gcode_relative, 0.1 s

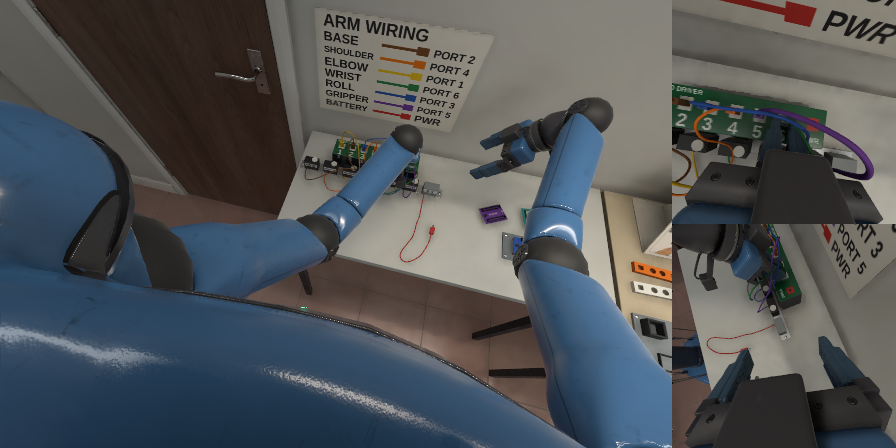R 686 -125 199, 3 54 -84, 100 -5 0, 94. L 702 82 86, 50 8 -86, 14 -99 0, 12. Camera 85 24 817, 41 17 -90, 39 -92 0

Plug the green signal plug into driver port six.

T1 G91 G1 X0.0 Y-0.1 Z0.0
T2 G91 G1 X0.1 Y0.0 Z-2.1 A-0.1 B-0.2 C0.1 S0.0
